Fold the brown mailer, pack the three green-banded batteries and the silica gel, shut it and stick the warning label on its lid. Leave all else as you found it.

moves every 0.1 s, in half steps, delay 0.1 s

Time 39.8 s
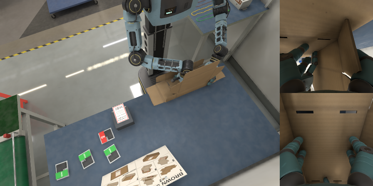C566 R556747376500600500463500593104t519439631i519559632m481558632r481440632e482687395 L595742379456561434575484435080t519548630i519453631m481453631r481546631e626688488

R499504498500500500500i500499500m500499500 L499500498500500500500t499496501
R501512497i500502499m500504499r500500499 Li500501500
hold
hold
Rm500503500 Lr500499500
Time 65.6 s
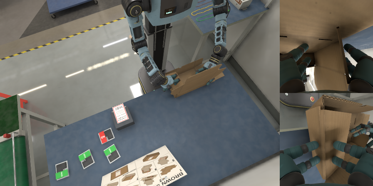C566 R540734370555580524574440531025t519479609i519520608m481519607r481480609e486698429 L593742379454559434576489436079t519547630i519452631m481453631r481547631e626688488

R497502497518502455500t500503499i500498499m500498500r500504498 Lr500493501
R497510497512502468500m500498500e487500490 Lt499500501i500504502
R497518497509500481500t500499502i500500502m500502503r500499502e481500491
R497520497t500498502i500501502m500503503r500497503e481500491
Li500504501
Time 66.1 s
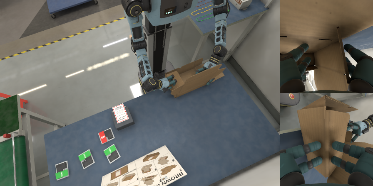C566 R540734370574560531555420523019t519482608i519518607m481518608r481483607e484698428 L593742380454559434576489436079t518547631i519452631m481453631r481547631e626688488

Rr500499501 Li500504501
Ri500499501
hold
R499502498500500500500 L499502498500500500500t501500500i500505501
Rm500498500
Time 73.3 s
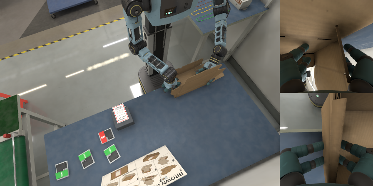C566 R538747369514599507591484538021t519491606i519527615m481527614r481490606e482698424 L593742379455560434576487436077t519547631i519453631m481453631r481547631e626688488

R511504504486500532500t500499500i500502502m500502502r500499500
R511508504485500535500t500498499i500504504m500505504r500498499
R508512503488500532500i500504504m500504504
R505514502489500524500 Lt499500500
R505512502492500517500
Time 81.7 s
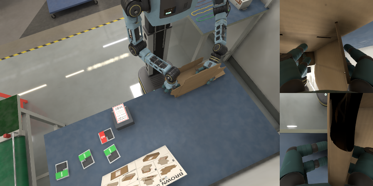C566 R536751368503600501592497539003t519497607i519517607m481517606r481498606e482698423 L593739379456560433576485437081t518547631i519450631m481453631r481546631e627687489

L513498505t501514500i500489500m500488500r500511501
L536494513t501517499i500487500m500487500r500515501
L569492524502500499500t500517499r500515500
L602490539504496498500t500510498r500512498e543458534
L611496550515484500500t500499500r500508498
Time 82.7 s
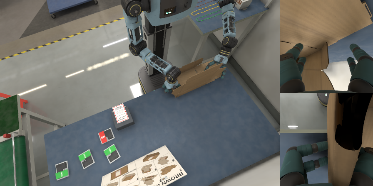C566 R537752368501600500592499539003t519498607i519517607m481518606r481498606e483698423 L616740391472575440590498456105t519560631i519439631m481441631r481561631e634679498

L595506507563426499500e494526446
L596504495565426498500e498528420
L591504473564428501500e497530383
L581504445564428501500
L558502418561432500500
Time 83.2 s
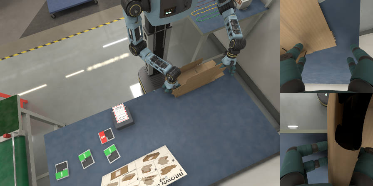C566 R537752368501600500592499539003t519498607i519517607m481518606r481498606e483698423 L634742392494595468600507503105t519560631i519439631m481440631r481560631e633683488

L524500396556438499500
L485496406545452498500
L450494441528470499500
L432494490512486497500
L434496533498494496500
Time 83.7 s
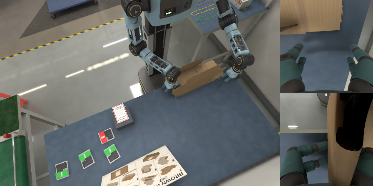C566 R537752368501600500592498539003t519498607i519517607m481518606r481498606e483698423 L635742378499600497593502537105t519560631i519439631m481440631r481560631e628685456

L436498558491498495500
L435500566487500495500
L427500558487500495500
L418502547
L410502535
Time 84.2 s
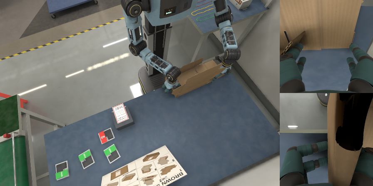C566 R537752368501600500592499539003t519498607i519517607m481518606r481498606e483698423 L622742387504600491592500539104t519560631i519440632m481440631r481560631e625689467

L406504530501500502500
L410502518i500499499
L411502497498502501500m500498499e457520492
L424500476495502498500m500495499
L443500459493502499500m500494498
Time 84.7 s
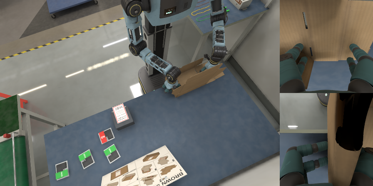C566 R537752368501600500592499539003t519498607i519517607m481518606r481498606e483698423 L604742391504599490592500539104t519560631i519440631m481443632r481560631e620692471

L465500459m500494498
hold
Lm500496499
hold
hold
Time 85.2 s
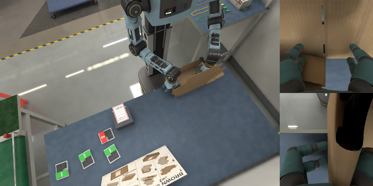C566 R537752368501600500592499539003t519498607i519517607m481518606r481498606e483698423 L598742385505599488592500538104t519560631i519440631m481439631r481560631e615694466

Lm500499500
Lm500501500
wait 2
Lm500501500
hold
L506502499
Lm500501501
hold
L504502500m500502501
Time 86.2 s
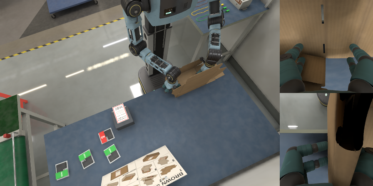C566 R537752368501600500592499539003t519498607i519517607m481518606r481498606e483698423 L598742385505599487593501538104t519560631i519440631m481439631r481560631e615694466

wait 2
L523502518508498503500
L546500535516498506500
L576498559519498509500
L597496578518500507500m500501500
L609496601513500505500
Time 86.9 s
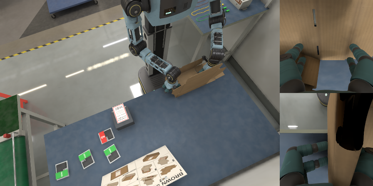C566 R537752368501600500592499539003t519498607i519517607m481518606r481498606e483698423 L602742388503600491592500538104t519560631i519440631m481440631r481560631e618693468

L611496620
L596498641m500499500e552454639
L572500656e538442653
L527506663
L484510660
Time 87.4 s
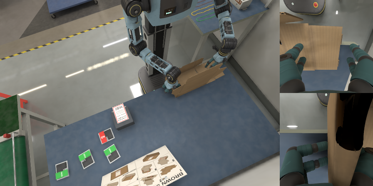C566 R537752368501600500592499539003t519498607i519517607m481518606r481498606e483698423 L622742412500600498592501539104t519560631i519440631m481440631r481560631e629686489

L439516631494502496500
L413518590486502493500
L415518530482500493500e456494554
L435514476480500494500e456524510
L470508437485500496500
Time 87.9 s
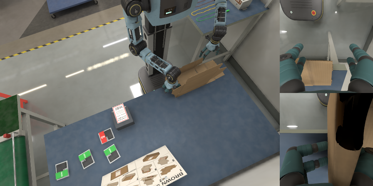C566 R537752368501600500592499539003t519498607i519517607m481518606r481498606e483698423 L613744435503600492592500538104t519560631i519440631m481440631r481560631e626676513

L499504418
L510500408498500501500
L506500404503500503500
L488502403513500505500
L473504403519500509500m500500499
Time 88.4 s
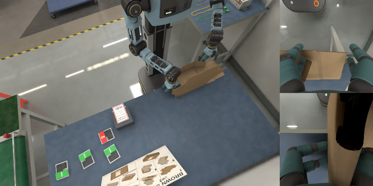C566 R537752368501600500592499539003t519498607i519517607m481518606r481498606e483698423 L610745421505599487592501538104t519560631i519440631m481440632r481560631e622685503

L463502405524500511500m500499499
L456500408524500511500
L444496422524500511500
L431496443522500510500
L430496469517500508500i500496499
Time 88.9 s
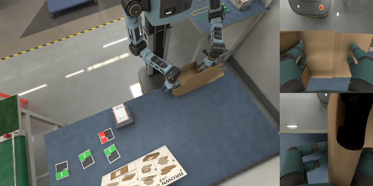C566 R537752368501600500592499539003t519498607i519518607m481518606r481498606e483698423 L603746404499600502592500538101t519560631i519443632m481440631r481560631e617694478

L437498495511500506500
L457498506i500495499
hold
hold
hold
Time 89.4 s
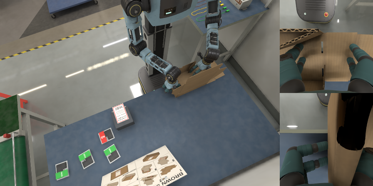C566 R537752368501600500592499539003t519498607i519518607m481518606r481498606e483698423 L592745401495599510592501539104t519560631i519440631m481440631r481560631e612695470

hold
hold
L525500513492500497500e508500527
L549496527487500495500
L580488544482500493500
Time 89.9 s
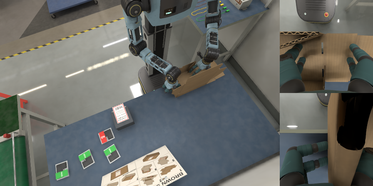C566 R537752368501600500592499539003t519498607i519518607m481518606r481498606e483698423 L593745402496600508592501539106t519560631i519438631m481440631r481560631e612695471

L604478553480500494500
L618462560480506500500i500501500
L620446561479510507500
L602444554480514513500e556444598
L577448543480516515500i500501500
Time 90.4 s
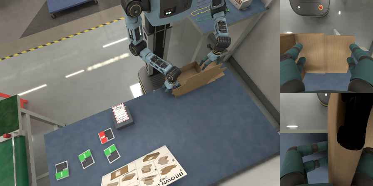C566 R537752369501600500592499539003t519498607i519518607m481518606r481498606e483698423 L613739412496600495593506536105t519560631i519439631m481440631r481560631e622690488

L549464527486512513500
hold
hold
hold
hold
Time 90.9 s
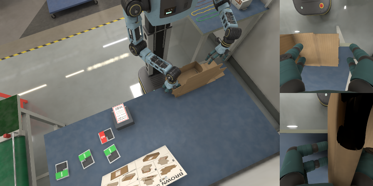C566 R537752369501600500592499539003t519498607i519518607m481518606r481498606e483698423 L620733416489599488594515529105t519560631i519440631m481440631r481560631e628683499

hold
hold
hold
hold
L501502497
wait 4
Lt500501500i500499500r500501500
Lt500503500i500497500m500497500r500503500
Lt500505500i500495500m500495500r500504500
Lt500505500m500495500r500505500
Lt500503500i500497500r500503500
hold
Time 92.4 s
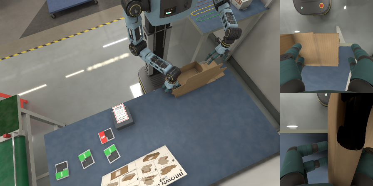C566 R537752369501600500592499539003t519498607i519518607m481518606r481498606e483698423 L620733416489599488594514530112t519564631i519436631m481436631r481564631e628683499

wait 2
L502504525478498499500t500494500i500507500m500507500r500494500
L502508549456498495500t500488500i500513500m500513500r500487500
L502514575433496492500t500488500i500513500m500513500e415418681
L504518585422496486500t500489500i500512500m500512500r500489500e385396686
L508528584416496478500t500499500i500503500m500503500r500498500e371390659
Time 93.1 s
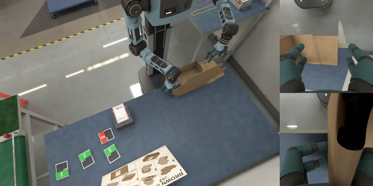C566 R537752369501600500592499539003t519498607i519518607m481518606r481498606e483698423 L620734421490595471594519528095t519556631i519444631m481445631r481556631e623678513

L509542577416496467500t500492500i500514501m500514501r500487501
L508558564418494457500t500496500i500504500m500504500r500495500
L506574550422490451500
L503592531426484450500t500496500i500507500m500507500r500494500
L501606513429480452500t500499500i500499500m500499500r500501500
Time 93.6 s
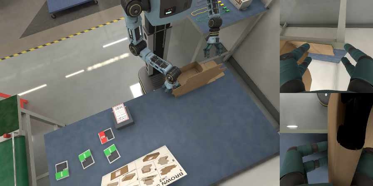C566 R537752369501600500592499539003t519498607i519518607m481518606r481498606e483698423 L621742432506566425597514520077t519548631i519454631m481454631r481546632e606662534

L502608488438478462500
L503598466450480471500
L510566448466486482500
L517530438
L520484450495496498500
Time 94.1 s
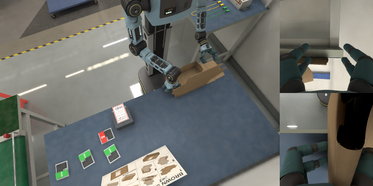C566 R537752369501600500592499539003t519498607i519518607m481518606r481498606e483698423 L623760430529528409595499530076t519546631i519454631m481454631r481547632e600680521

L520444465505500502500
L514412477518508505500
L506396480532516508500
L502388469547522512500
L498388455557524515500
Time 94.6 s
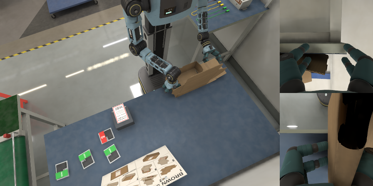C566 R537752369501600500592499539003t519498607i519518607m481518606r481498606e483698423 L626751423528532410596498529077t519546631i519454631m481453631r481547632e599678524

L491390445564522516500e445508498
L483394440567514514500m500499500e436548458
L470398441569504513500e443578420
L462404442569494513500e468596385
L452412445567486514500e491604354
